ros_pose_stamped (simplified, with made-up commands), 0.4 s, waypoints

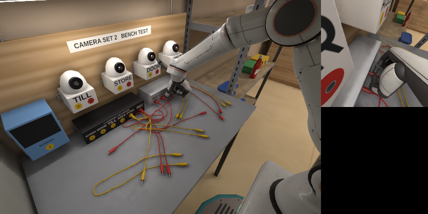R 739 -181 818, 37 15 -92, 3 -99 -16, 0, tips 24 52 154, 26 78 157, 9 64 89, -14 61 79, -32 59 72. Base. Camera 240 401 1344, 55 -55 -63, -71 -71 0
pose: {position: {x: 0.7389, y: -0.1810, z: 0.8180}, orientation: {x: -0.979, y: 0.002, z: -0.190, w: 0.079}}
gripper: {position: 0.0000}
thumb: {thumb_x: 0.0236, thumb_y: 0.0524, thumb_z: 0.1542}
index: {index_x: 0.0263, index_y: 0.0784, index_z: 0.1569}
middle: {middle_x: 0.0093, middle_y: 0.0643, middle_z: 0.0888}
ring: {ring_x: -0.0145, ring_y: 0.0611, ring_z: 0.0793}
little: {little_x: -0.0316, little_y: 0.0594, little_z: 0.0719}
base: {forward: 0.0000, left: 0.0000, turn_left: 0.000}

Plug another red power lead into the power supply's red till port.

pose: {position: {x: 0.7419, y: -0.1815, z: 0.8188}, orientation: {x: -0.978, y: -0.002, z: -0.193, w: 0.079}}
thumb: {thumb_x: 0.0273, thumb_y: 0.0714, thumb_z: 0.1442}
index: {index_x: 0.0303, index_y: 0.0603, index_z: 0.1449}
middle: {middle_x: 0.0093, middle_y: 0.0643, middle_z: 0.0889}
ring: {ring_x: -0.0146, ring_y: 0.0613, ring_z: 0.0791}
little: {little_x: -0.0315, little_y: 0.0598, little_z: 0.0719}
base: {forward: 0.0001, left: 0.0000, turn_left: 0.000}
